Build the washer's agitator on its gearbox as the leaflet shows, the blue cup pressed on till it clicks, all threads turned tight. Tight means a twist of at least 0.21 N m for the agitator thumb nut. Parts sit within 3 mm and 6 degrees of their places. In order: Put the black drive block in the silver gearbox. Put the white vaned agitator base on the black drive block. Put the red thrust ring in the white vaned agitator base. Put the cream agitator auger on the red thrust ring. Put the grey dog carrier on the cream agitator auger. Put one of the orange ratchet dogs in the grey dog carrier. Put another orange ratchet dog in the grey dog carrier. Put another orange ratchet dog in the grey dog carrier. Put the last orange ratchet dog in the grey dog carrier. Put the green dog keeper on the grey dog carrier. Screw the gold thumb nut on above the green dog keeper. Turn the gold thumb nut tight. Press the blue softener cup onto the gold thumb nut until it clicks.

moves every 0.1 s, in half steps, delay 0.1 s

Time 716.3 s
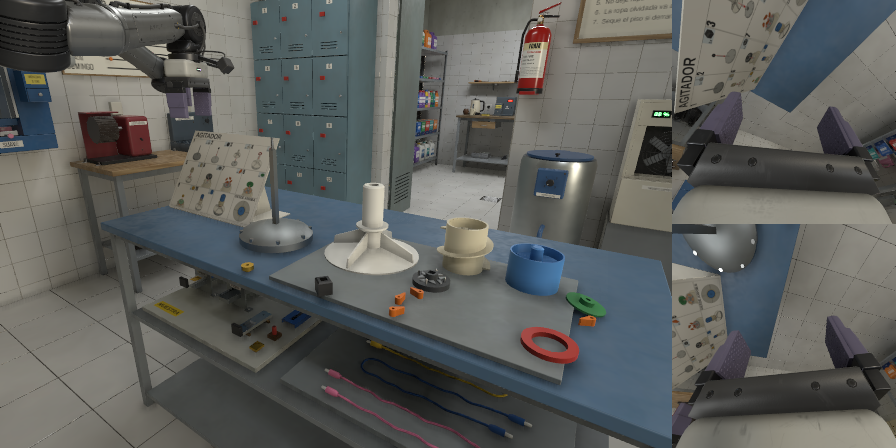C520 R426514472500600500490500401094e409480395 L394511552500600500490500400094e345489612

B557468571
B558464573
B557459574
B556454575
B555450576
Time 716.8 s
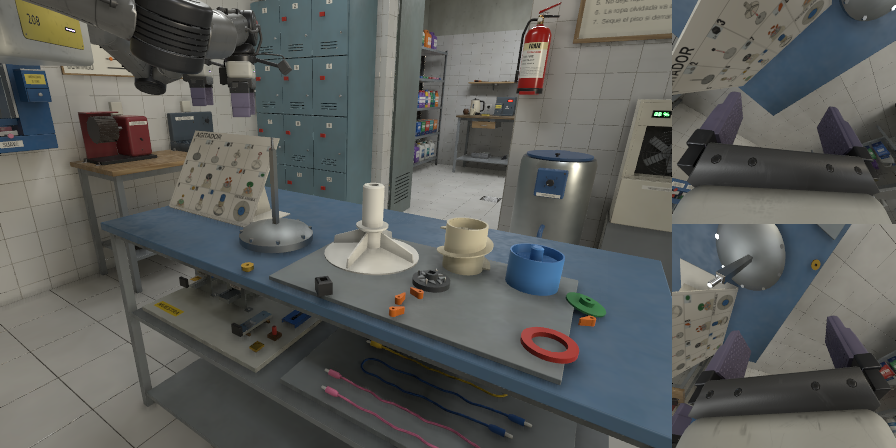C520 R452514482500600500517500401094e457480402 L400511550500600500517500402094e337489594

B553447577
B550444577
B547440577
B543438577
B538437576
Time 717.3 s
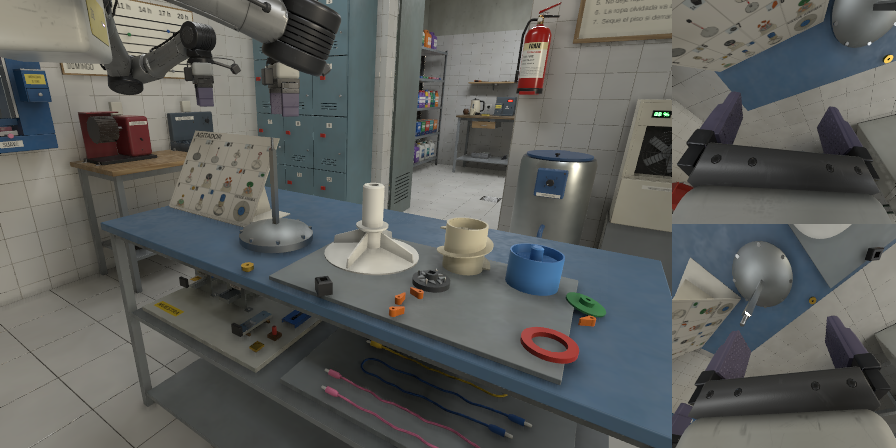C520 R473514489500600500545500411094e500480413 L404511539500600500545500411094e330489562

B534436575
B529436574
B524438573
B521440571
B516441569
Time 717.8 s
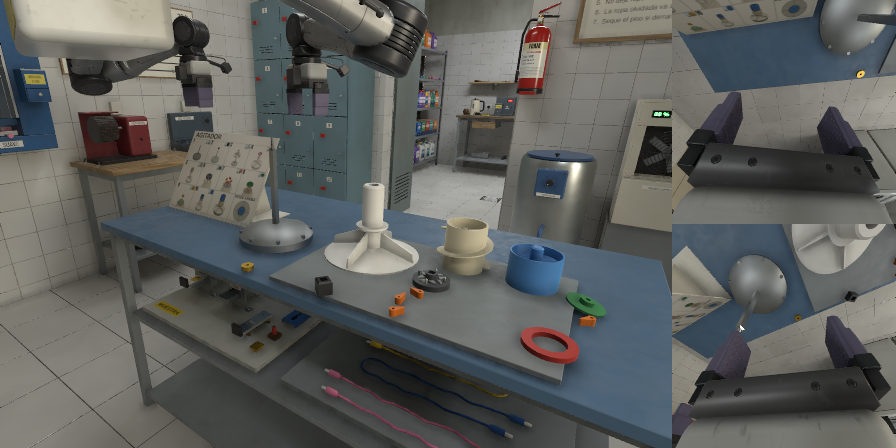C520 R485514492500600500568500427094e531480426 L404511521500600500568500427094e326489522

B511443566
B509447563
B506451560
B503455557
B501458555
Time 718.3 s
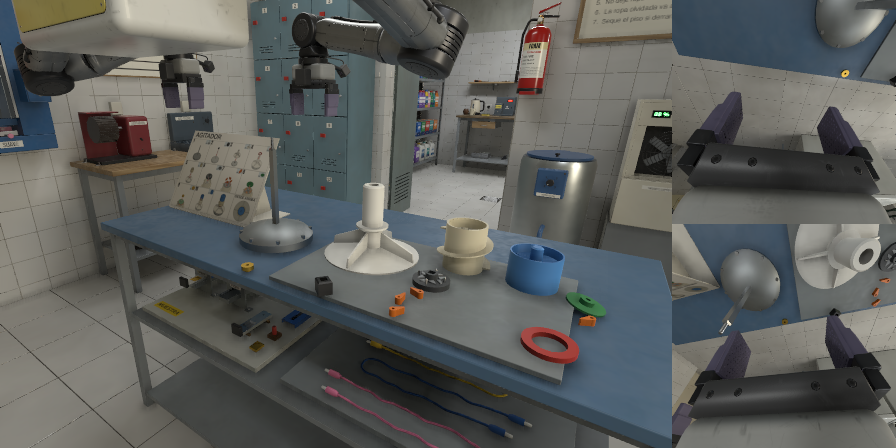C520 R487514492500600500583500445094e547480437 L403511501500600500583500445094e325489483

B499462551
B497466547
B497470543
B497474539
B496477535
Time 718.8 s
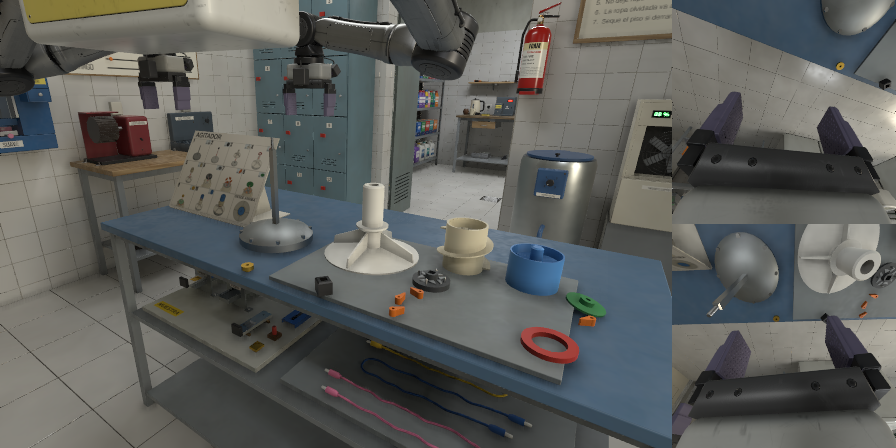C520 R484515489500600500592500461094e552480446 L399511482500600500592500461094e326489453

B496481530
B496485525
B497488521
B498490517
B498493512
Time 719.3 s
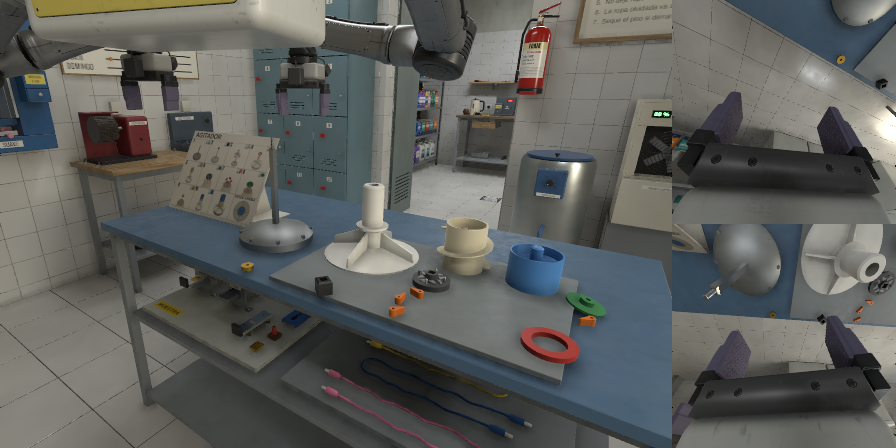C520 R481514487500600500595500470094e553480450 L397511472500600500595500470094e327489437

B499496507
hold
hold
hold
hold
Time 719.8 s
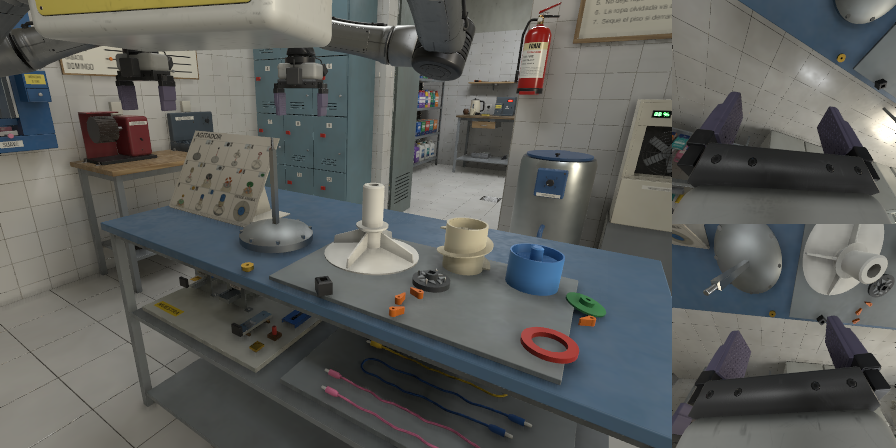C520 R480514486500600500596500472094e553480451 L397511470500600500596500472094e327489434

hold
hold
E488511
E462535
E434562
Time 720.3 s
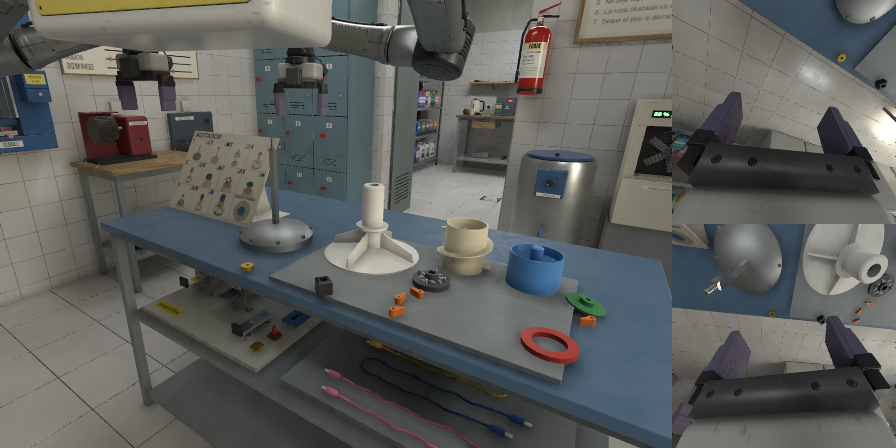C520 R480514486500600500596500472094e553480451 L397511470500600500596500472094e327489434

E417578
E422573
E447550
hold
hold
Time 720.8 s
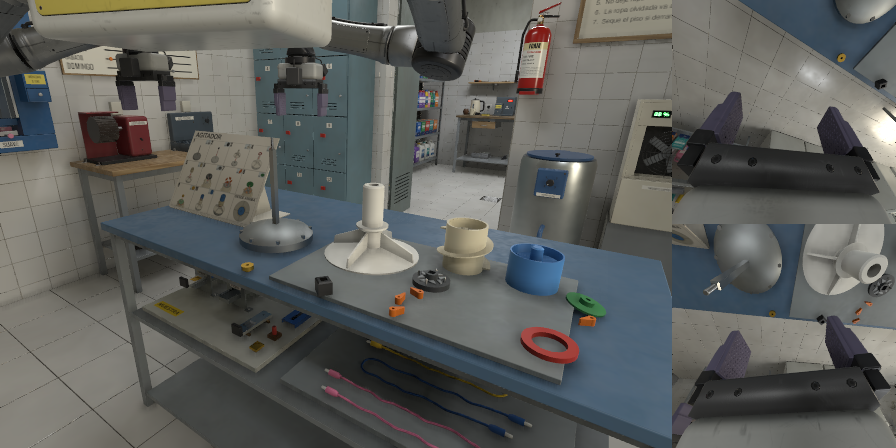C520 R480514486500600500596500472094e553480451 L397511470500600500596500472094e327489434

hold
hold
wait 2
R502508491496504501460
R504518479491508504460
R509532464485514505460
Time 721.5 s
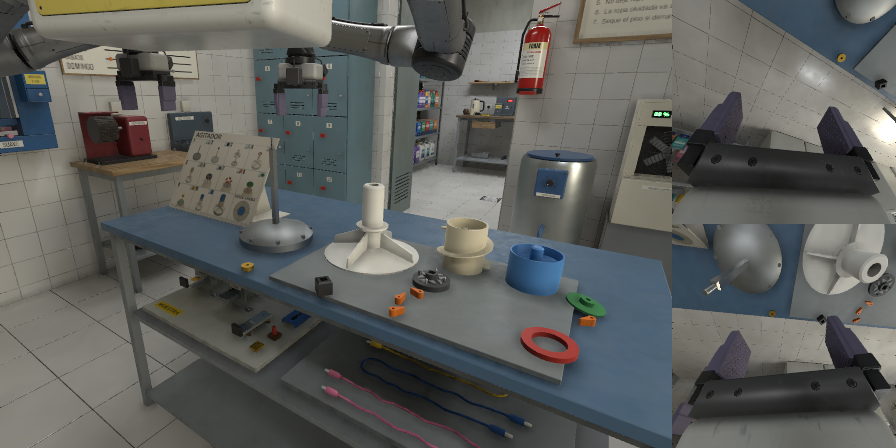C520 R480516485500600498595500470094e553482449 L397511470500600500596500472094e327489434

R513542453481518508500
R514552442478522510460
R515556438474526511500
R515556438474526513500
R515554440476526515500
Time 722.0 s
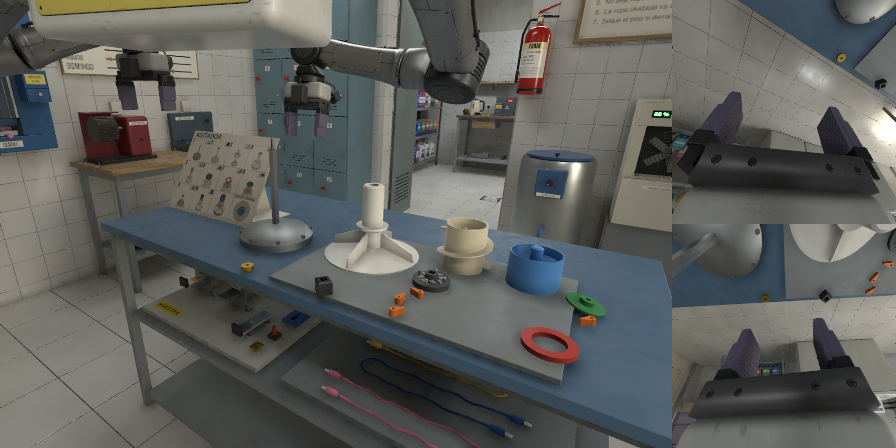C520 R484528471489597479588500452057e560495439 L397511470500600500596500472094e327489434

R513554439477524517500
R513556439477524517500
R513554439477526517500
R513554441479526518500
R513554441479524520500
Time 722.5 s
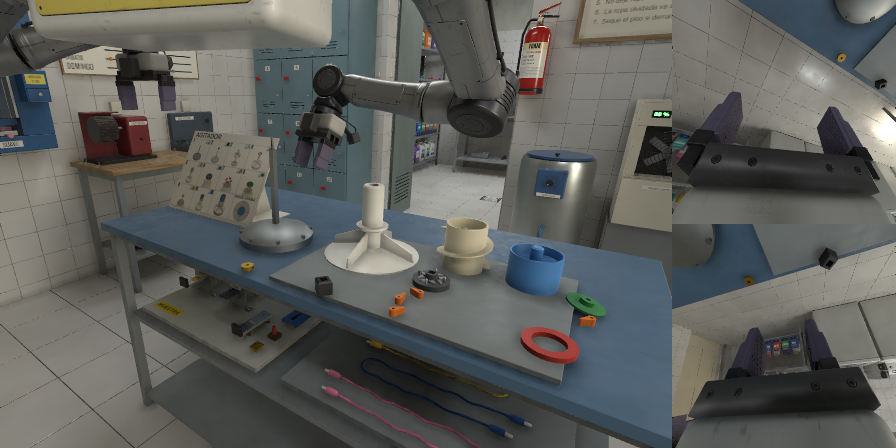C520 R487543454467588464574500432049e569508421 L397511470500600500596500472094e327489434

R513554441480524522500
R512554443482526522500
R512554445484526521500
R512556445484526523500
R512558447484526525500e521516419
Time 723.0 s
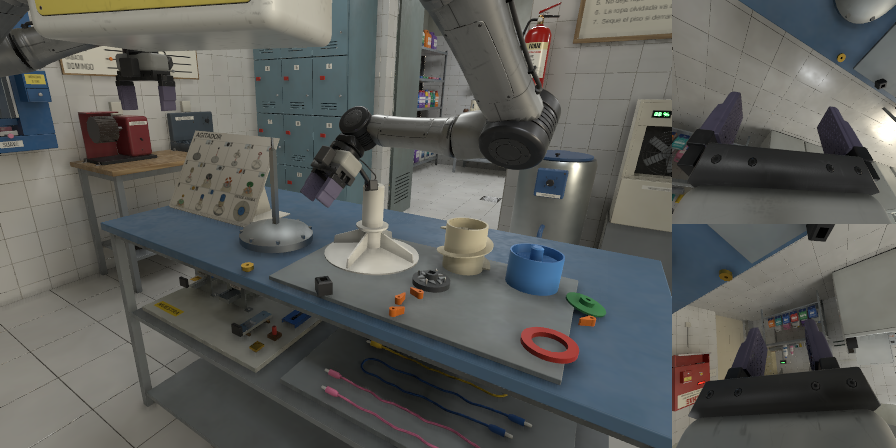C520 R491557439442572461556500417049e576516398 L397511470500600500596500472094e327489434

R513560449486524525500
R511562453488524525500
R509560460490524524500
R508556466492522520500
R505542475493516516500
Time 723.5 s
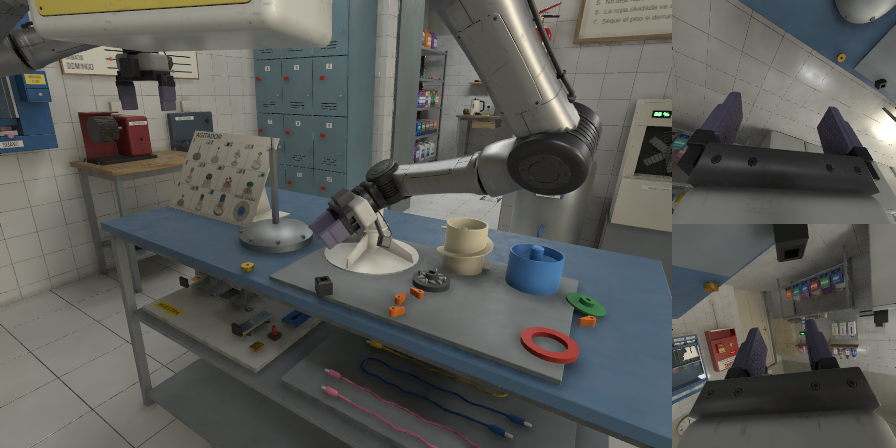C520 R494574426420551470535500406049e577520379 L397511470500600500596500472094e327489434

R503526485496510511500
R501514494
hold
hold
hold
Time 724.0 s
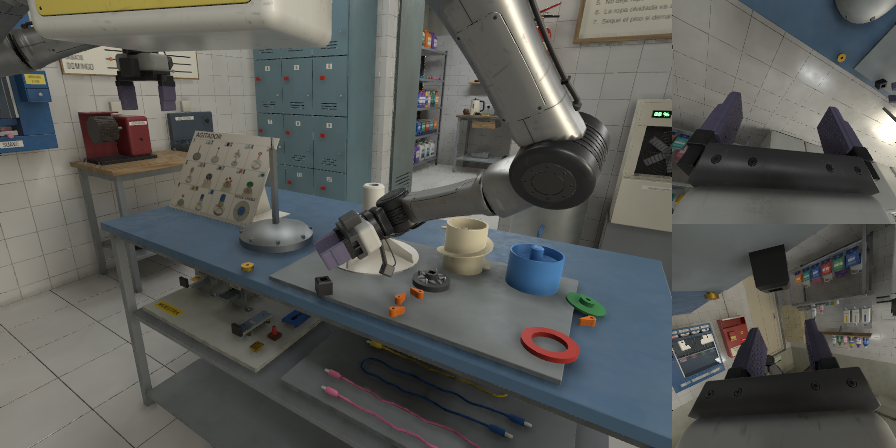C520 R494579423415545474529500404049e576522376 L397511470500600500596500472094e327489434

hold
R500510500
R500524500
R500536498
R500544498500498500500
R500544500
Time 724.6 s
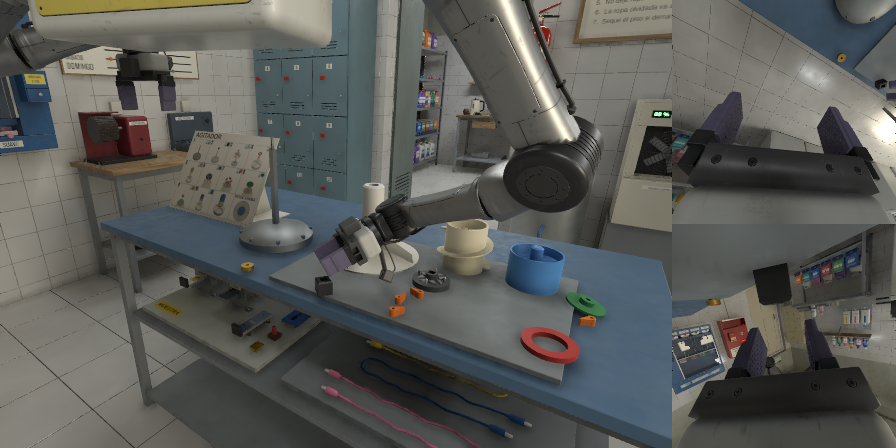C520 R494585423415545473530500405049e572524376 L397511470500600500596500472094e327489434

R500542502
R500534500
R500524500
R500514500
hold
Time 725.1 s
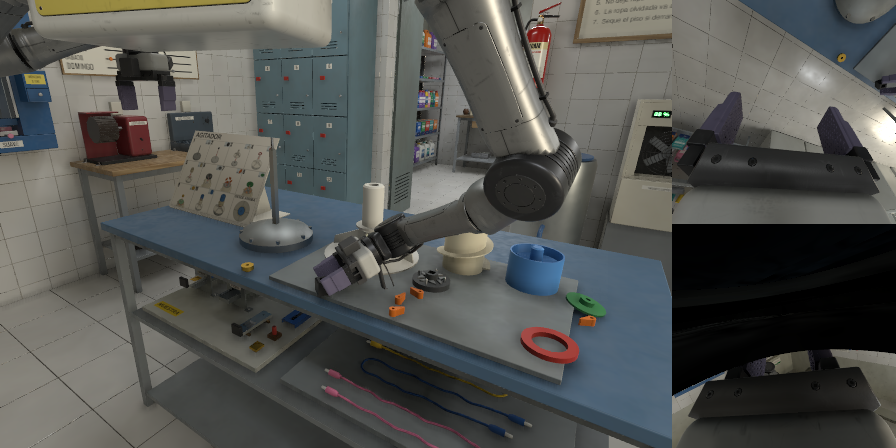C520 R494594423415545473530500405049e568527378 L397511470500600500596500472094e327489434

hold
R500500500500500500477
hold
hold
hold
hold
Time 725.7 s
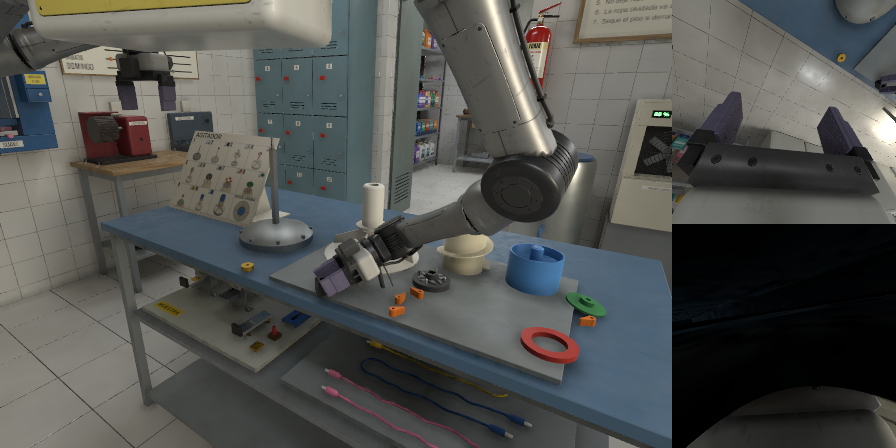C520 R494594423415545473530500405033e568527378 L397511470500600500596500472094e327489434

hold
hold
R500500500500500500495
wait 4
R500484500
R494466503500502500500
R480452510500506500500
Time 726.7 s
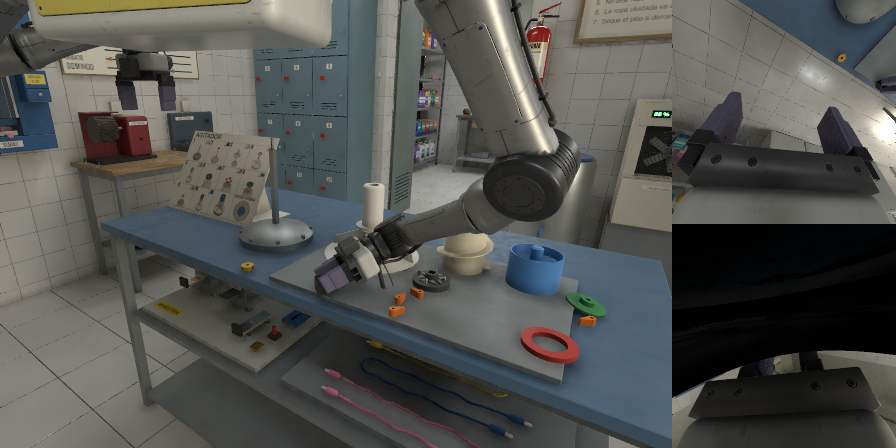C520 R494590424415545473530500405030e570526377 L397511470500600500596500472094e327489434

R461448520500510500500
R448448524500512500500
R440450530500514502500
R431446535500518502500
R423440543500520500500
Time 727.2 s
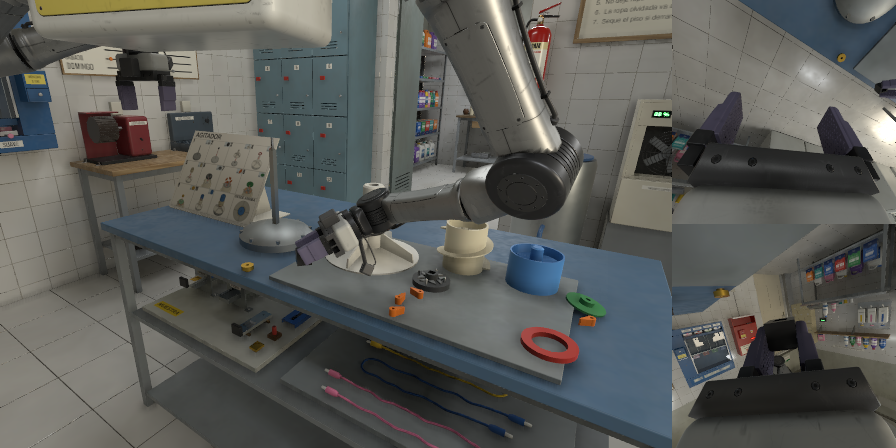C520 R480576431412545484518500402030e568527378 L397511470500600500596500472094e327489434

R422436549500522500500e478508533
R425434555500522500500
R432432558500524500500
R437432563500524500500
R444430572500524502500
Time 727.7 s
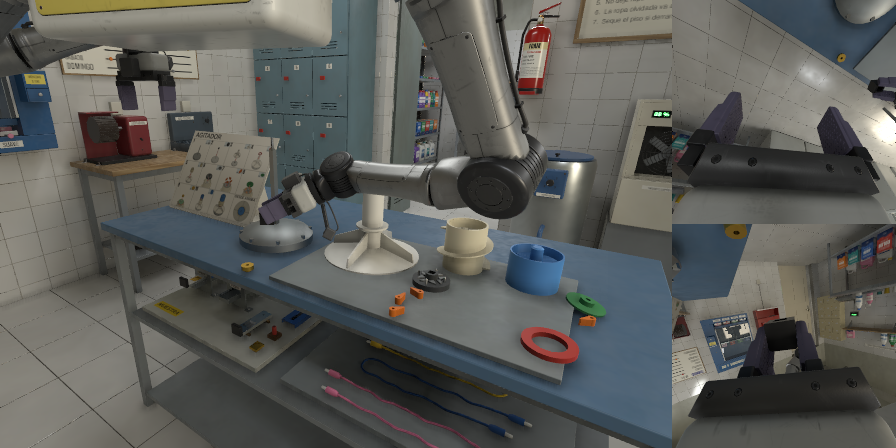C520 R460559445411546502497500400030e560529388 L397511470500600500596500472094e327489434

R452430578500524502500
R460428581500524500500
R467430582500524500500
R478430586500524500500
R487432590500524500500
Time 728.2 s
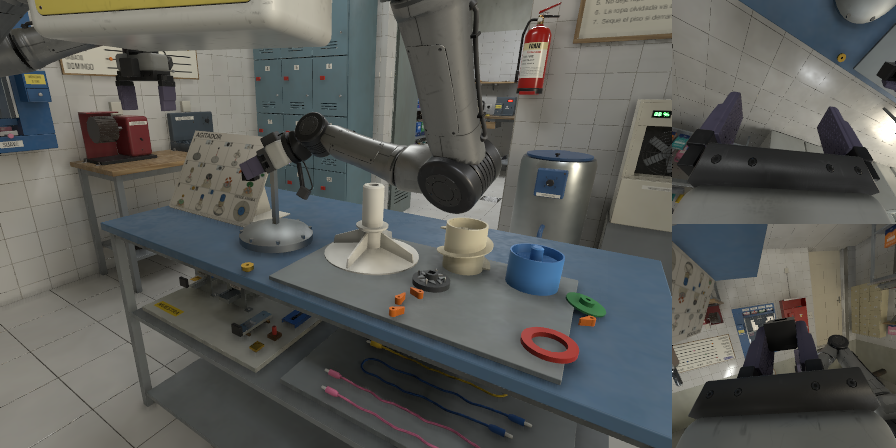C520 R450540467414545522475500403030e548531401 L397511470500600500596500472094e327489434

R496436594500524500500
R504440597500524500500
R510442598500524500500e474480558
R514444597500522500500e474478556
R518448592502520500500e457488541
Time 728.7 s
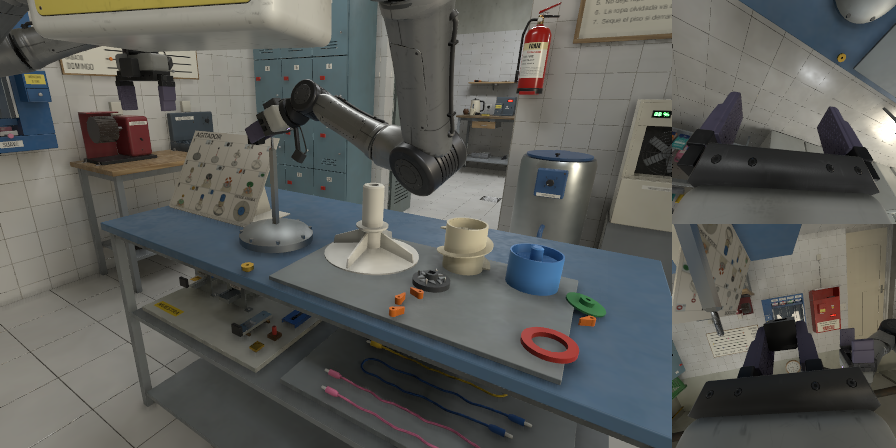C520 R451523494420545540455500411030e540526417 L397511470500600500596500472094e327489434

R517458580502518500500e455490531
R513472559500514500500e459494520
R511480539500510500500e463500509
R505490517500506500500e476504501
hold
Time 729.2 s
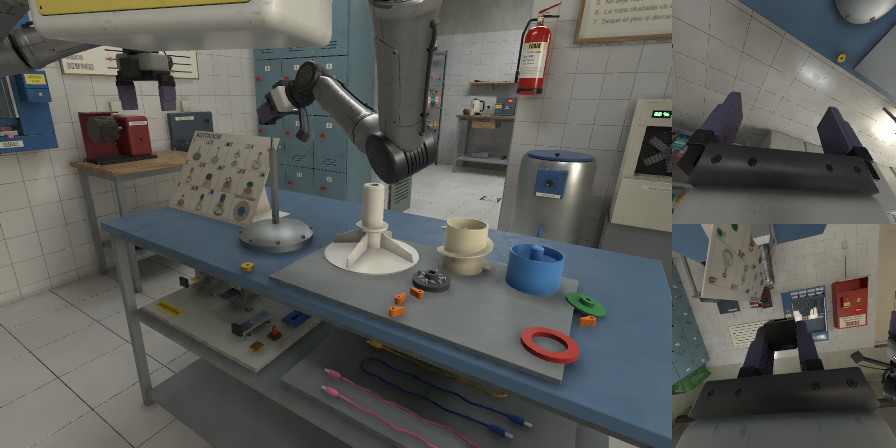C520 R454516508425545549445500416030e530525421 L397511470500600500596500472094e327489434

hold
hold
R507512495
R513522491
R512530490
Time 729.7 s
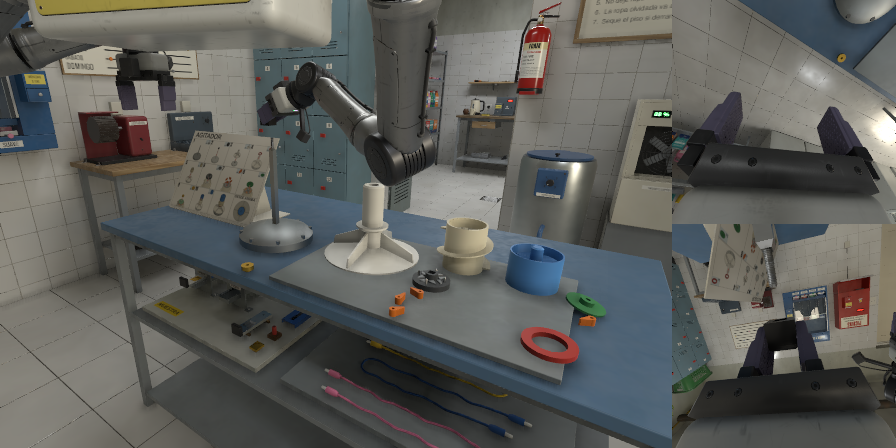C520 R456518507425545549445500416030e531526419 L397511470500600500596500472094e327489434

R511532492
R506544497
R502552500500502500500
R500546500
R500534500
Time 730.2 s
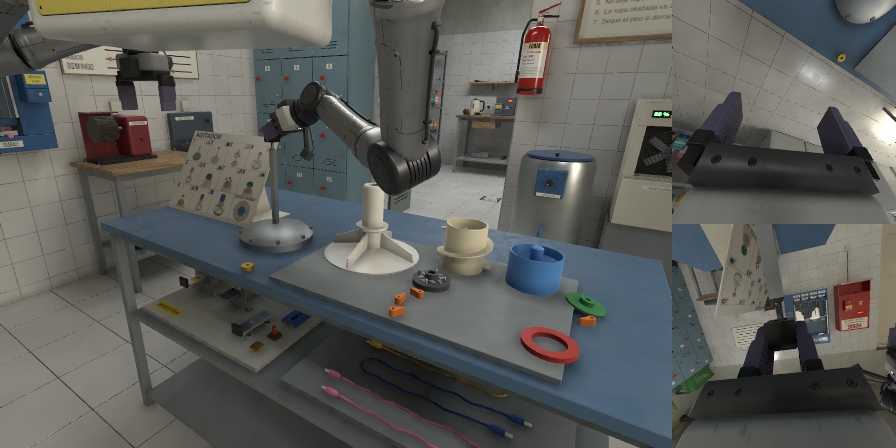C520 R457530506426545549445500417030e531529414 L397511470500600500596500472094e327489434

R500524500
R500524500
R500528500
R500538500e505502495
R500558500
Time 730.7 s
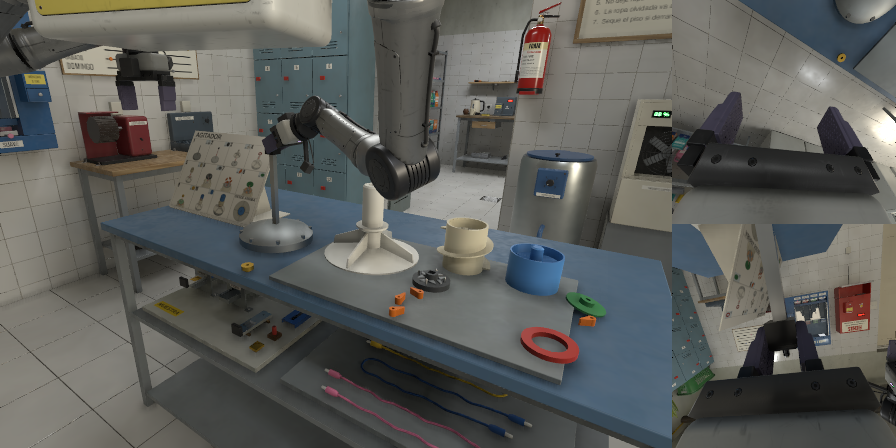C520 R457538506426545549445500417030e531530413 L397511470500600500596500472094e327489434

R500578500
R500594500
R500598500
R500600500
R500600500
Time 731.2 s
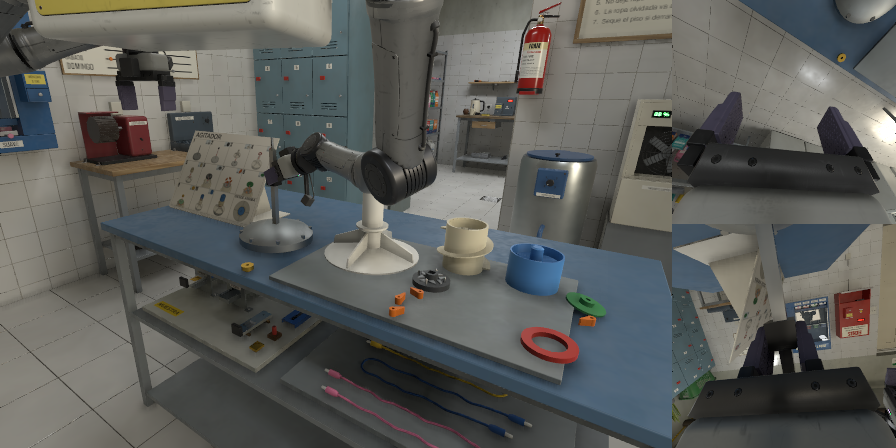C520 R457562506426545549445500417030e527532410 L397511470500600500596500472094e327489434

R500596498
R502584500
R502564500
R500544500
R500528500
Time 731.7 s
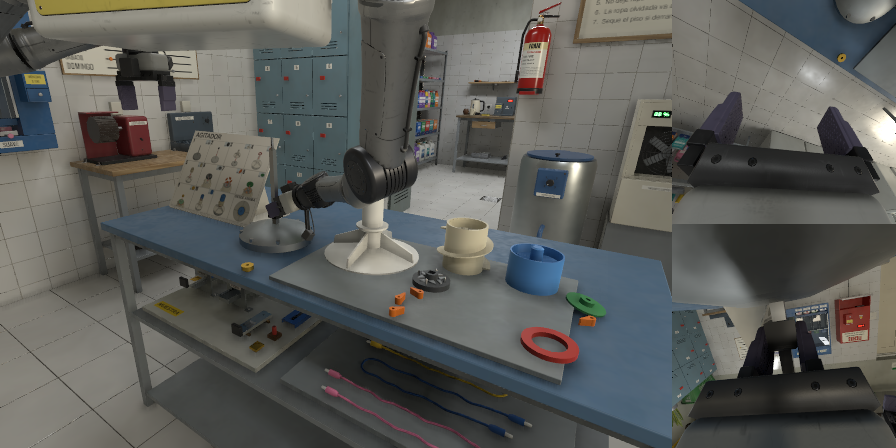C520 R457582506426545550445500417030e519532412 L397511470500600500596500472094e327489434

R500520500
R500510500
R500502500500500500517
hold
hold
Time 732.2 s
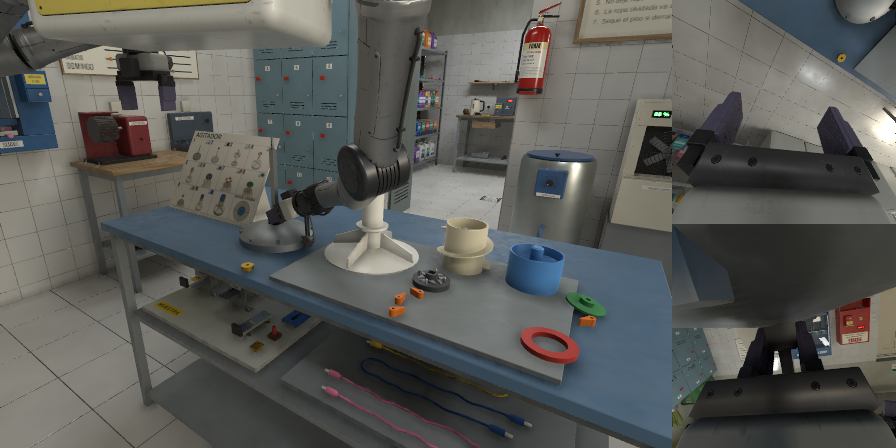C520 R457584506426545550445500417030e518531413 L397511470500600500596500472094e327489434

hold
hold
hold
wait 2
R506484499e522502498
R509466494
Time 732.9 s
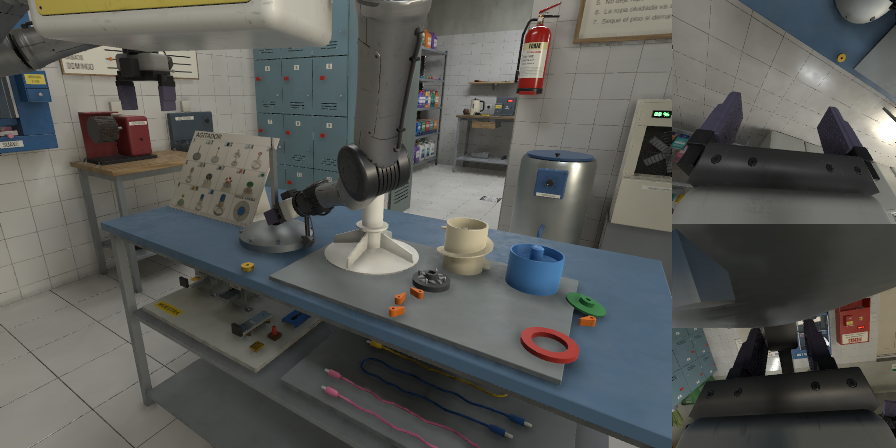C520 R457584506426545550444500417047e520531412 L397511470500600500596500472094e327489434

R517444491
R519426484
R523416483
R523412483
R524412485
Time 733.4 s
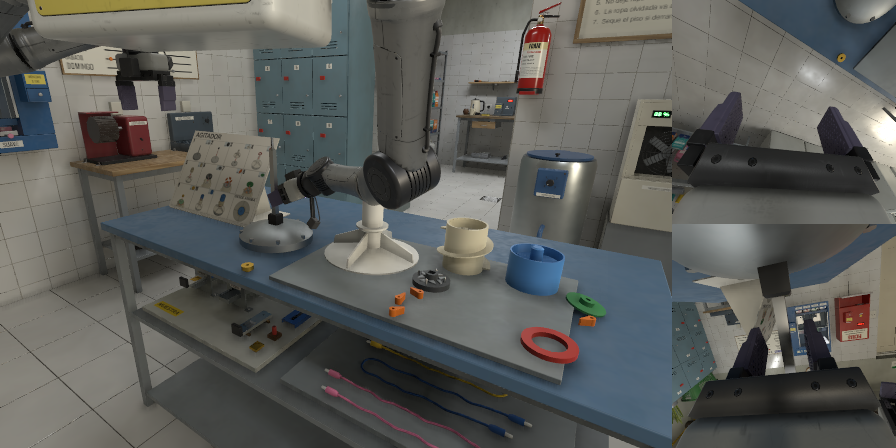C520 R462566502426545550444500417047e533533406 L397511470500600500596500472094e327489434

R526418485500498500500
R537438481500494500500
R548460475500488500528e559486491
R558476471500484502500
R564484472500482502500
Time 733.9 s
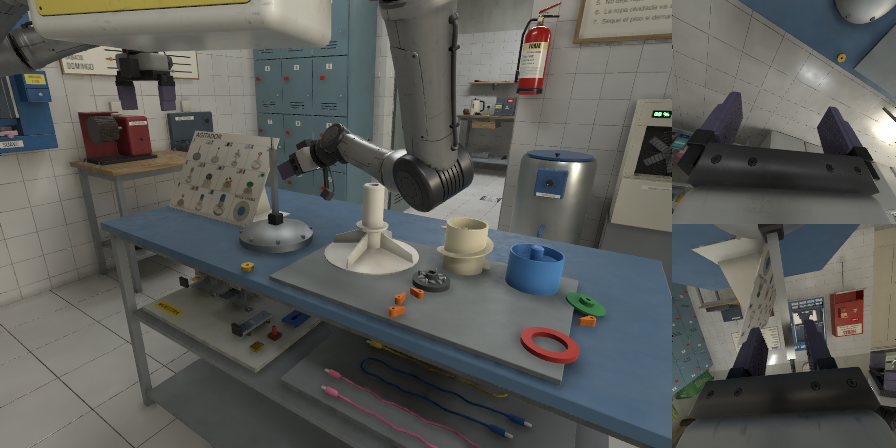C520 R472549497423546545449500414047e547531403 L397511470500600500596500472094e327489434

R571490468500480500500
R581490464500476500500
R592490458500474500500
R597488455500472500500
R601488452500472500500
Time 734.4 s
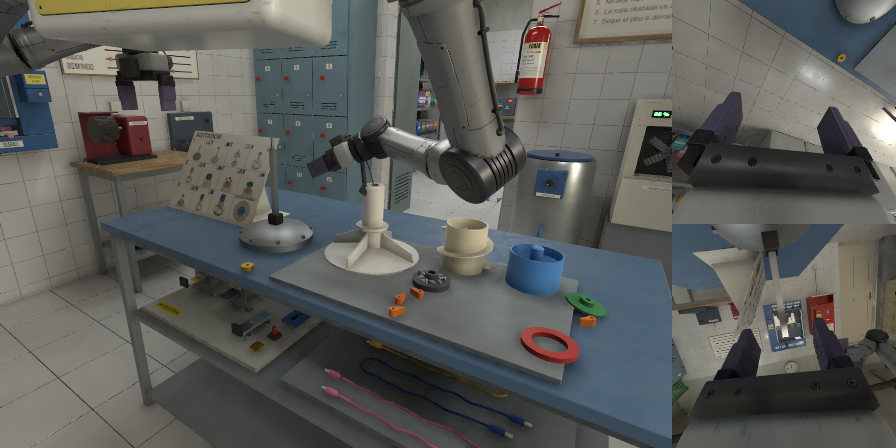C520 R494546487416546529468500405074e565524397 L397511470500600500596500472094e327489434

R601488454500472500500
R596490457500472500500
R584492462500476500500
R562494472500482500500
R539496482498488500500
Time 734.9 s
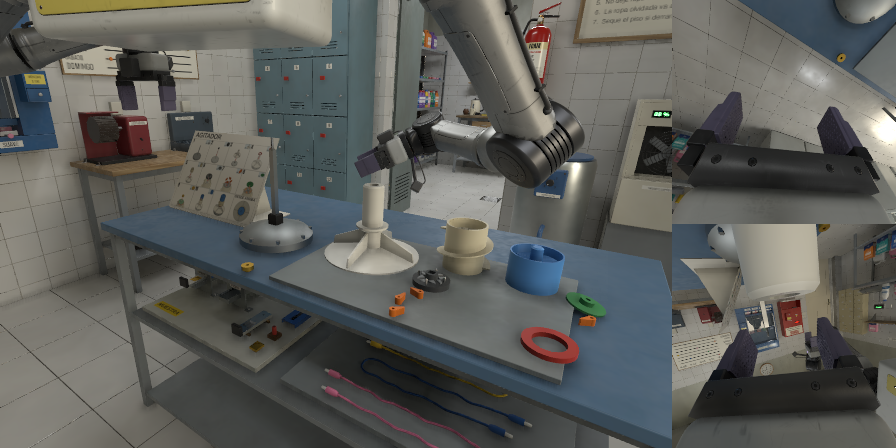C520 R519543475411546508491501400075e577517392 L397511470500600500596500472094e327489434

R519500492
hold
hold
hold
R498516500
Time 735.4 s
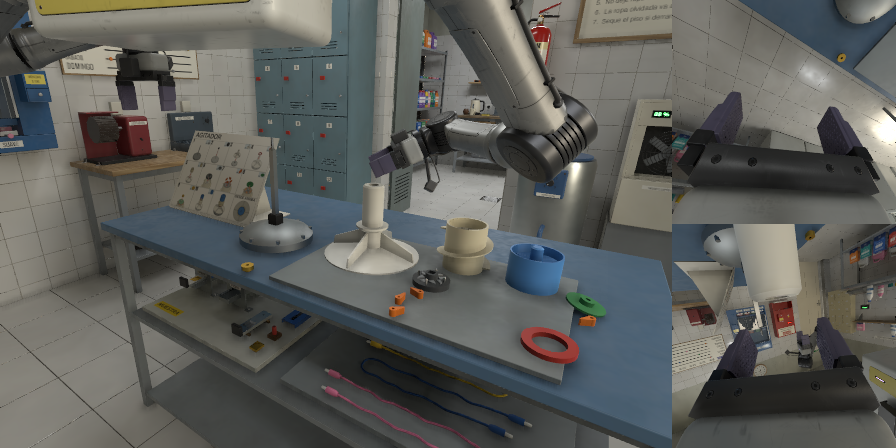C520 R522543474411545504495500400075e578516392 L397511470500600500596500472094e327489434

R498532498
R498542498
R498546500
R500550500
R500548498
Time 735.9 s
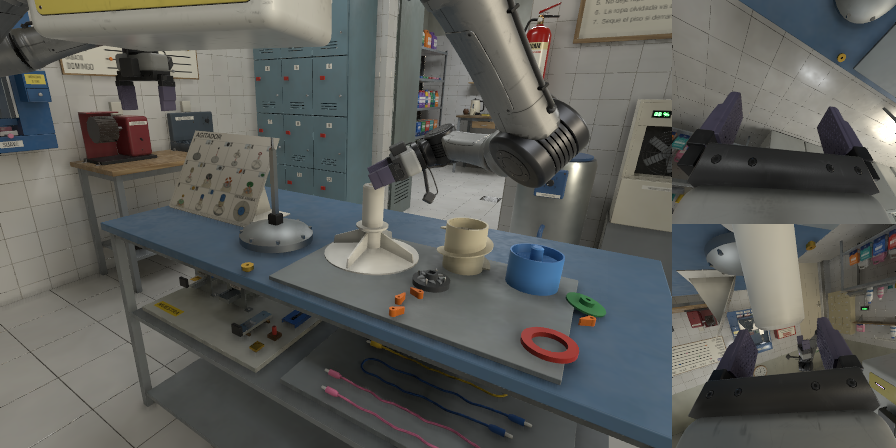C520 R522552474411545504495500400075e574519392 L397511470500600500596500472094e327489434

R500542498
R500532500
R500518502
hold
hold
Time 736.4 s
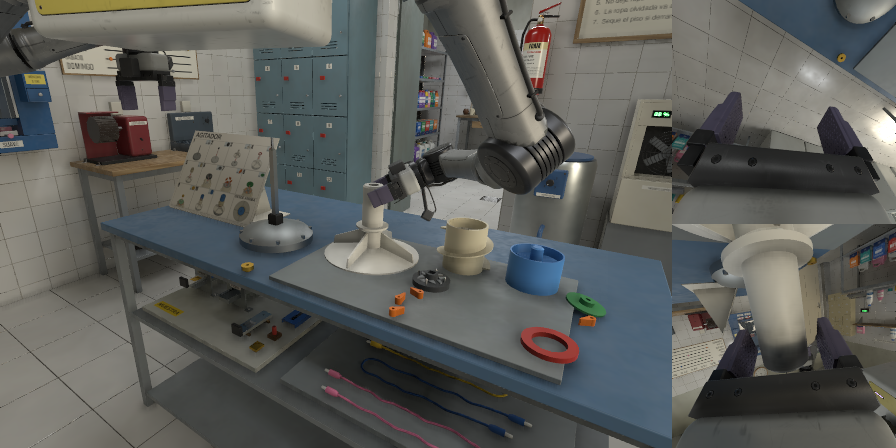C520 R522561474411545504495500400075e572521393 L397511470500600500596500472094e327489434

R500498500502500500471
hold
R500500500
hold
hold
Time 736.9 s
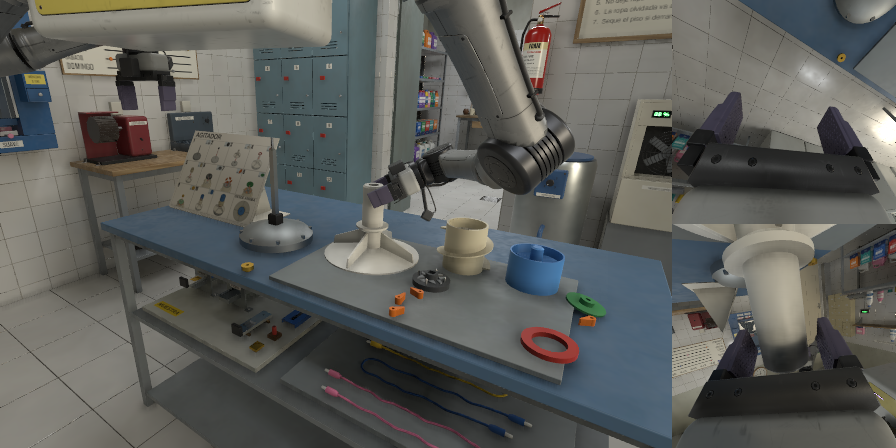C520 R522561474411545505495501400070e572521392 L397511470500600500596500472094e327489434

hold
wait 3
R500500500500500500492
hold
hold
hold
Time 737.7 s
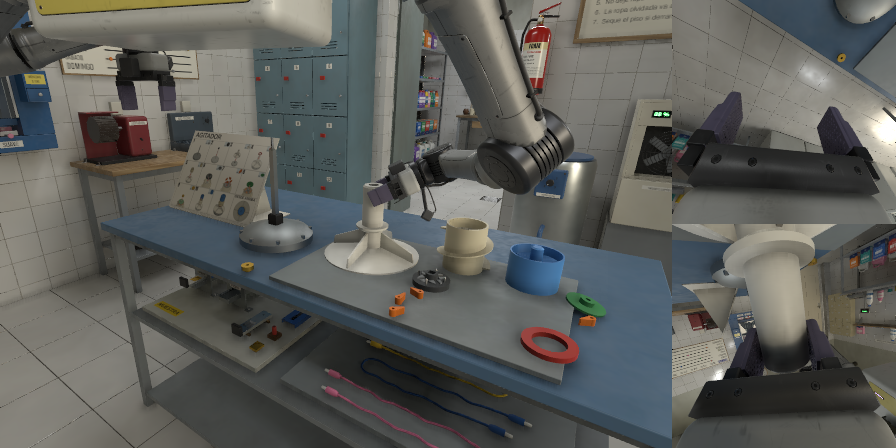C520 R522561474411545504495500400051e572521393 L397511470500600500596500472094e327489434

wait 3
R500484498
R495466497
R484444493
R470432489
R454428482
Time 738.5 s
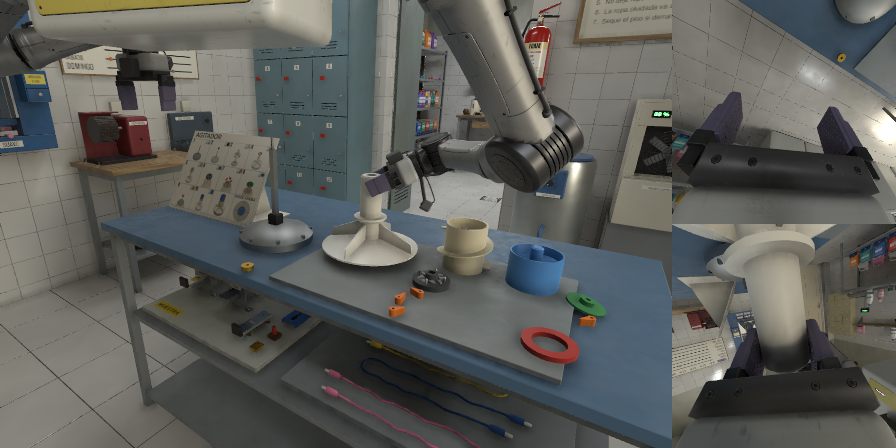C520 R519551472411546505495500400051e575519390 L397511470500600500596500472094e327489434

R443426478
R437422479
R432416482
R428412487
R429410489
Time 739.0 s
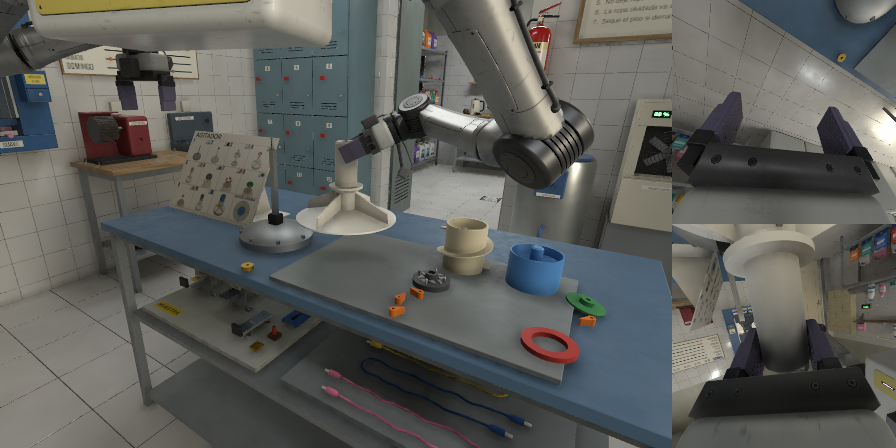C520 R501530467411546504495500400051e576518391 L397511470500600500596500472094e327489434

R432410495
R433408502
R435406510
R439404514
R445406519
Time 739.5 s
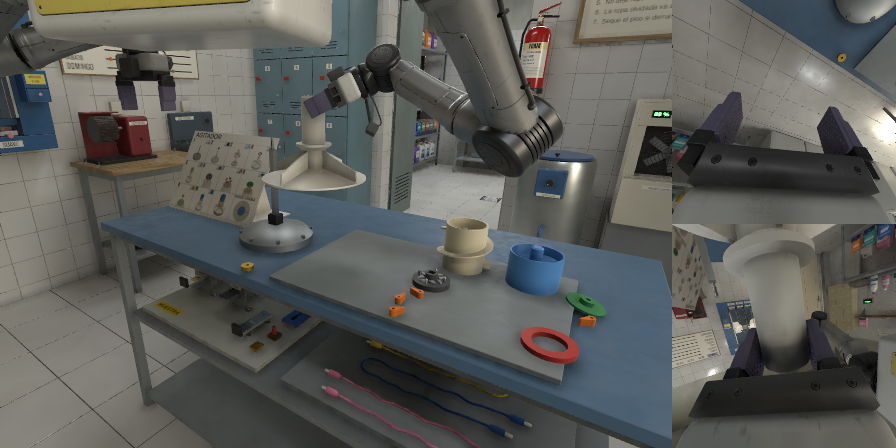C520 R483505468411546504495500400051e571516407 L397511470500600500596500472094e327489434

R450410524
R453420529
R454434537
R452456550500498500500
R451478562
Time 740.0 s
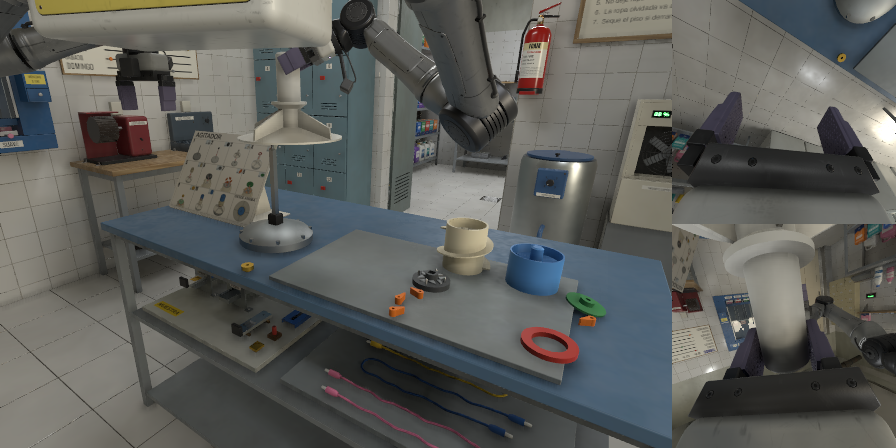C520 R470486477411546504496500400051e561508427 L397511470500600500596500472094e327489434

R450494579
R452504591
R461508593
R470506587
R480504565
